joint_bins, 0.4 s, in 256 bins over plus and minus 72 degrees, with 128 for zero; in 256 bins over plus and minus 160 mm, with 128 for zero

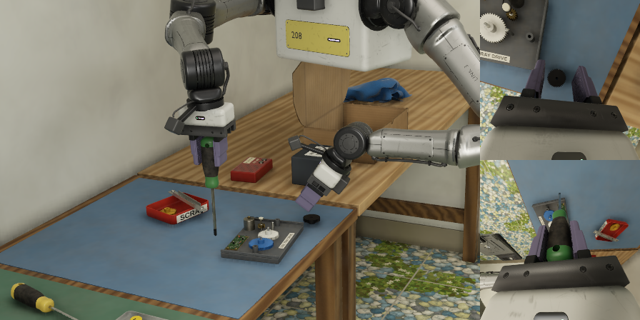R joints 89 -18 -101 43 -81 84 -147, 564 173 234, -4 -2 -100, 46 -89 0, 33. L joints 4 55 -54 136 -154 53 10, 278 148 60, 32 -51 -80, -85 -53 0, 46. Torso joints 386. Base. Camera 1454 1329 707, -61 -73 -31, -76 65 -5

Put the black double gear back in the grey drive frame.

128 128 128 128 128 128 128 0 126 126 127 122 126 123 126 124 128 128 128 128
